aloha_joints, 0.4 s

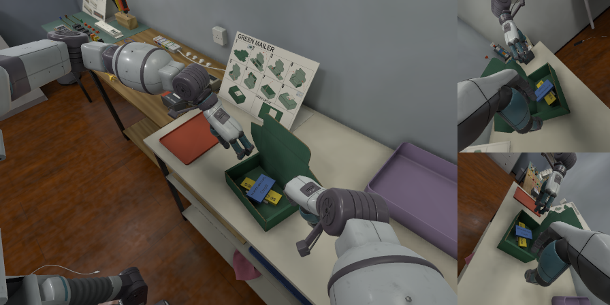R joints 95 67 -91 117 88 -39 -38, 610 -200 151, 23 -1 -97, 18 98 3, 46, tips 22 25 153, 30 91 155, 6 91 155. L joints 83 56 -78 120 72 -47 -20, 597 95 146, 20 0 -98, -20 98 -4, 46, tips 21 -25 153, 30 -91 155, 6 -92 154. Torso joints 487. Base. Camera 295 -381 778, 33 57 -75, 81 -58 -7
[1.446, 0.979, -1.358, 2.097, 1.252, -0.814, -0.346, 0.38, 0.021, -0.025, 0.153, 0.030, -0.091, 0.155, 0.006, -0.092, 0.154, 1.652, 1.161, -1.587, 2.050, 1.530, -0.674, -0.666, 0.39, 0.022, 0.025, 0.153, 0.030, 0.091, 0.155, 0.006, 0.091, 0.155, 0.487, 0.000, 0.000, 0.000]

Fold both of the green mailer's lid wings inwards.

[1.512, 0.960, -1.345, 1.920, 1.626, -0.931, -0.938, 0.39, 0.021, -0.025, 0.153, 0.030, -0.091, 0.155, 0.006, -0.092, 0.154, 1.697, 1.017, -1.556, 1.852, 1.865, -0.973, -1.246, 0.38, 0.022, 0.025, 0.153, 0.030, 0.092, 0.155, 0.006, 0.091, 0.155, 0.488, 0.000, 0.000, 0.000]
